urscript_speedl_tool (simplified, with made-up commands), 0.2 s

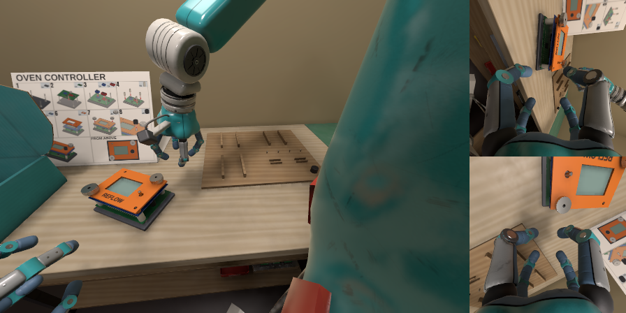R -136 218 310, -24 96 13, -43 -23 87, 44, tips 0 -28 123, 29 0 123, 0 29 123, -29 0 123. L -239 233 77, 8 48 87, -67 -63 40, 66, tips 0 40 123, 40 0 123, 0 -40 123, -40 0 123. Base. Head -55 36. Camera 343, 0 59 81, 100 0 0

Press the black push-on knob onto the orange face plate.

right: speedl(in_tool([-0.237, -0.033, -0.046, -0.07, -0.12, -0.32]), a=5)
right: rq_move(166)
right: set_thumb([0.000, 0.000, 0.000])
right: set_index([0.000, 0.000, 0.000])
right: set_middle([0.000, 0.000, 0.000])
right: set_ring([0.000, 0.000, 0.000])
left: speedl(in_tool([0.024, 0.009, -0.043, 0.00, 0.00, 0.00]), a=5)
left: rq_move(122)
left: set_thumb([0.000, 0.000, 0.000])
left: set_index([0.000, 0.000, 0.000])
left: set_middle([0.000, 0.000, 0.000])
left: set_ring([0.000, 0.000, 0.000])
set_base([0.000, 0.000, 0.00])
set_head([0.00, 0.00])
